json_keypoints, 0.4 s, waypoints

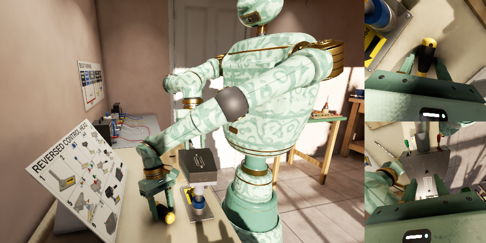R 386 103 214, 4 21 -98, -98 18 0, 44. L 511 126 8, -9 28 -96, 95 31 0, 50. Base. Camera 635 599 455, -37 -89 -28, -92 38 -1
{"right": {"points": [381.8, 78.0, 331.0, 417.6, 97.2, 213.7, 354.8, 108.4, 213.7]}, "left": {"points": [521.7, 92.5, 122.9, 544.5, 136.6, 8.1, 477.7, 114.7, 7.9]}, "base": [0.0, 0.0, 0.000]}

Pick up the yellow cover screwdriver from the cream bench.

{"left": {"points": [520.8, 92.1, 122.4, 525.0, 129.9, 7.6, 496.2, 120.5, 7.4]}}
